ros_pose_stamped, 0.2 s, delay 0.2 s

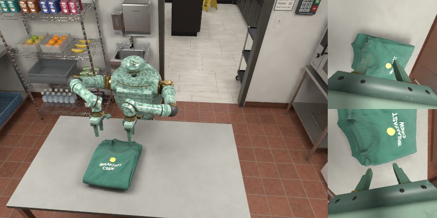R 589 -114 232, 22 1 -97, 97 0 22, 58. L 590 94 228, 22 1 -97, 97 -1 22, 61. Base. Camera 1504 451 1297, -74 -12 -66, -16 99 0
right_pose: {position: {x: 0.5890, y: -0.1142, z: 0.2320}, orientation: {x: 0.704, y: 0.701, z: 0.084, w: 0.075}}
right_gripper: {position: 0.0582}
left_pose: {position: {x: 0.5896, y: 0.0937, z: 0.2284}, orientation: {x: 0.704, y: 0.701, z: 0.083, w: 0.076}}
left_gripper: {position: 0.0611}
base: {forward: 0.0000, left: 0.0000, turn_left: 0.000}

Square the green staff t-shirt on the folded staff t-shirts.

right_pose: {position: {x: 0.5473, y: -0.1167, z: 0.1971}, orientation: {x: 0.691, y: 0.690, z: 0.155, w: 0.151}}
right_gripper: {position: 0.0552}
left_pose: {position: {x: 0.5460, y: 0.0925, z: 0.1943}, orientation: {x: 0.692, y: 0.689, z: 0.157, w: 0.150}}
left_gripper: {position: 0.0525}
